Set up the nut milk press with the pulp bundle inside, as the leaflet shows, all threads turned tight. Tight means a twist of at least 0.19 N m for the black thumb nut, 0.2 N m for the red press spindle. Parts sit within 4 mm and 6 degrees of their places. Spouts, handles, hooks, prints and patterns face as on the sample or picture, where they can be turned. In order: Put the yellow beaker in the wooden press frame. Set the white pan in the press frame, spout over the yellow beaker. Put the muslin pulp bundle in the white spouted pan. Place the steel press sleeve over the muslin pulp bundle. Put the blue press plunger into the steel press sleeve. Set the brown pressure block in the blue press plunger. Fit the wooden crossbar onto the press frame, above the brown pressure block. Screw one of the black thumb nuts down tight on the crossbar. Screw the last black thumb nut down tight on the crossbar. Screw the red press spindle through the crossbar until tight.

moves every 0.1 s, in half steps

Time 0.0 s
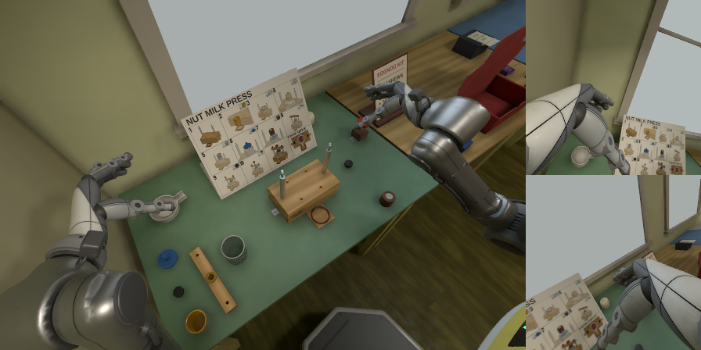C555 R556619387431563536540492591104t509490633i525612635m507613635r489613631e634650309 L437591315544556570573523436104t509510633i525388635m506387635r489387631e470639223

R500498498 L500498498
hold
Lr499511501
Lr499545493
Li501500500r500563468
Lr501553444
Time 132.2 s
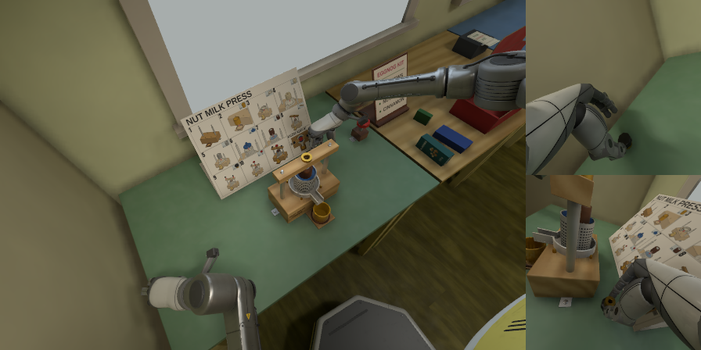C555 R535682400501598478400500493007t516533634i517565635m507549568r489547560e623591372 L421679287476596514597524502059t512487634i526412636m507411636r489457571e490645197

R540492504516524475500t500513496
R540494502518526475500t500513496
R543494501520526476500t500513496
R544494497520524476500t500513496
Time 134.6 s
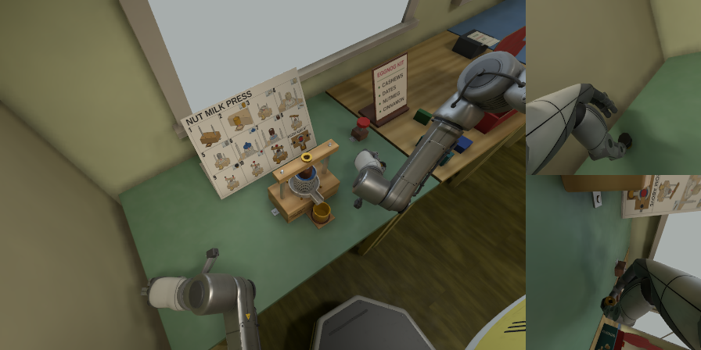C555 R584685384577554534458503591007t516533634i517565635m507549568r489547560e614594369 L421679287476596514597524502059t512487634i526412636m507411636r489457571e490645197

R508518490t499513496i502487495
R505510495502502498500t499513496
Rt499513496
Rt499514496i502488496
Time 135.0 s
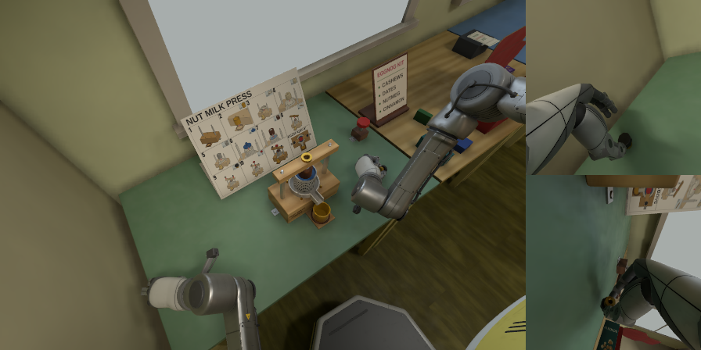C555 R585688383578552535460500591007t516533634i517564635m507549568r489547560e612598367 L421679287476596514597524502059t512487634i526412636m507411636r489457571e490645197

Rt500514496
Rt500514496
Rt500514496
Rt500514496
R502500498t499514496
R500500500t499514496
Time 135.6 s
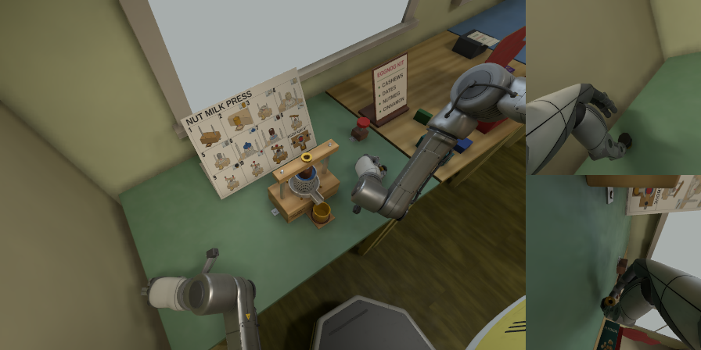C555 R585688383578552535459500591007t516533634i517564635m507549568r489547560e612597367 L421679287476596514597524502059t512487634i526412636m507411636r489457571e490645197

Rt499514496
Rt499514496
R502500498t499514496
Rt499514496
Rt499514496
R502502498t499514496
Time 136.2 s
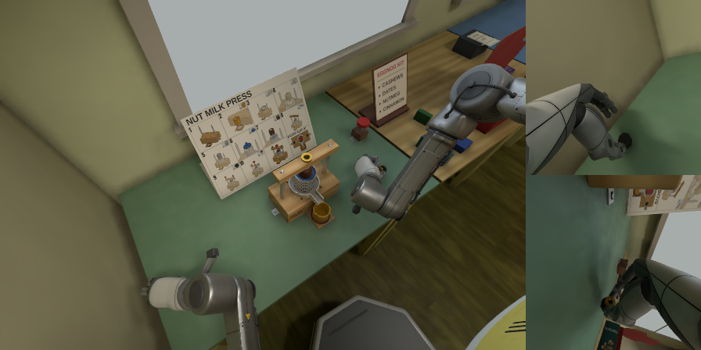C555 R585689383578552535459500591007t516533634i517564635m507549568r489547560e612598367 L421679287476596514597524502059t512487634i526412636m507411636r489457571e490645197

R502506498t499514496
R502508498t499514496
R502506498t499514496
R502506498t499514496
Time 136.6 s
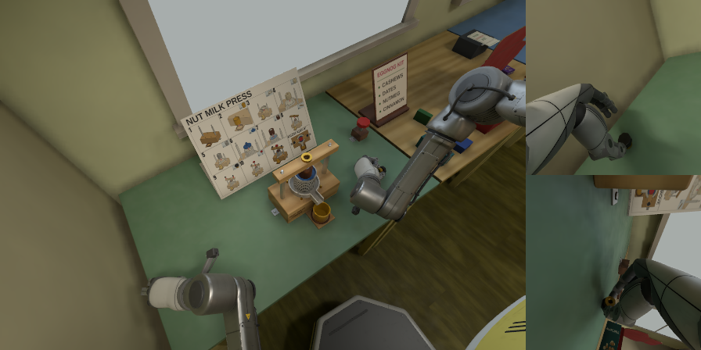C555 R584690383578552535459500591007t516533634i517564635m507549568r489547560e612599366 L421679287476596514597524502059t512487634i526412636m507411636r489457571e490645197

R502506498t499514496
R504504499t499514496
R504502501t499514496
R504502501t499514496
